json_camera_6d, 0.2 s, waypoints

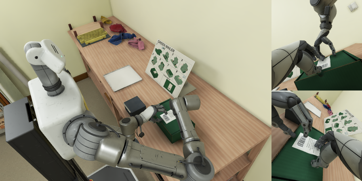R 256 147 1151, 15 73 67, -28 -62 73, 52, tips 13 16 134, 25 84 135, 6 86 135, -11 86 132. L 161 152 1139, 74 23 63, -44 88 19, 31, tips 15 -27 134, 25 -74 135, 6 -74 136, -12 -74 132. Base. Camera 1016, -13 -73 -68
{"right": {"position": [0.256, 0.147, 1.151], "rotation": [-0.949, 0.296, -0.113, -0.280, -0.618, 0.734], "gripper": 0.052, "thumb": [0.013, 0.016, 0.134], "index": [0.025, 0.084, 0.135], "middle": [0.006, 0.086, 0.135], "ring": [-0.011, 0.086, 0.132]}, "left": {"position": [0.161, 0.152, 1.139], "rotation": [0.509, 0.414, -0.755, -0.435, 0.880, 0.190], "gripper": 0.031, "thumb": [0.015, -0.027, 0.134], "index": [0.025, -0.074, 0.135], "middle": [0.006, -0.074, 0.136], "ring": [-0.012, -0.074, 0.132]}, "base": [0.000, 0.000, 0.000]}

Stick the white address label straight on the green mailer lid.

{"right": {"position": [0.255, 0.160, 1.157], "rotation": [-0.951, 0.281, -0.125, -0.274, -0.592, 0.758], "gripper": 0.056, "thumb": [0.013, 0.017, 0.134], "index": [0.025, 0.085, 0.136], "middle": [0.008, 0.090, 0.138], "ring": [-0.011, 0.087, 0.132]}, "left": {"position": [0.154, 0.154, 1.137], "rotation": [0.511, 0.412, -0.754, -0.431, 0.882, 0.190], "gripper": 0.032, "thumb": [0.015, -0.027, 0.134], "index": [0.025, -0.074, 0.135], "middle": [0.006, -0.073, 0.136], "ring": [-0.012, -0.074, 0.131]}, "base": [0.000, 0.000, 0.000]}
